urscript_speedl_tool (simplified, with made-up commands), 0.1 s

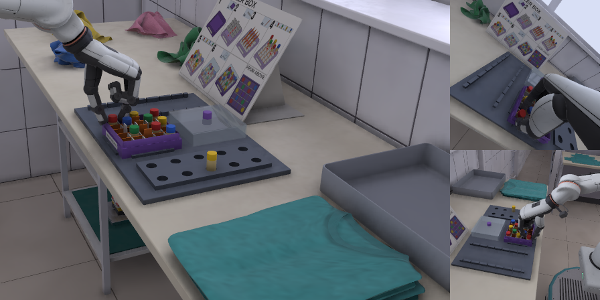R -227 533 1263, 0 100 0, 88 1 48, 12, tips 21 41 177, 22 86 178, 9 62 98, -14 58 87, -31 57 78. Base. Camera 1460, 2 43 90, 100 -5 0

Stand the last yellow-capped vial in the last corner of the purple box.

speedl(in_tool([0.000, 0.000, 0.000, 0.00, 0.00, 0.00]), a=5)
rq_move(229)
set_thumb([-0.002, 0.015, 0.000])
set_index([0.000, 0.000, 0.000])
set_middle([0.002, 0.003, 0.028])
set_ring([0.000, 0.000, 0.020])
set_little([0.000, 0.000, 0.010])
set_base([0.000, 0.000, 0.00])
